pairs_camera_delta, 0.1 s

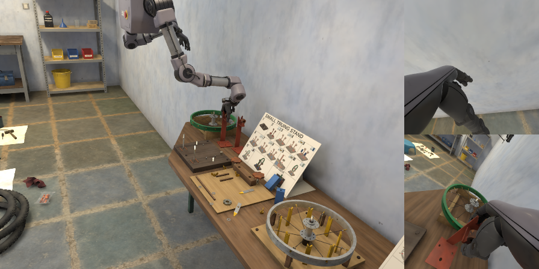R 145 -101 1878, -6 90 43, -29 -43 86, 42, tips 15 18 124, 23 75 126, 5 75 125, -11 40 66, -27 37 60. L -143 -639 2327, -6 90 43, -67 28 -69, 96, tips 15 12 123, 26 -105 124, 5 -106 125, -16 -106 122, -40 -102 103. Base. Camera 871, 6 -90 -42

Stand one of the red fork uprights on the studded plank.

R: position x=+0 y=+0 z=+0 grip=-13 thumb thumb_x=+1 thumb_y=+13 thumb_z=-2 index index_x=-1 index_y=-8 index_z=-1 middle middle_x=+0 middle_y=-8 middle_z=-1 ring ring_x=+0 ring_y=+0 ring_z=+0 little little_x=+0 little_y=+1 little_z=-1 | L: position x=+0 y=+0 z=+0
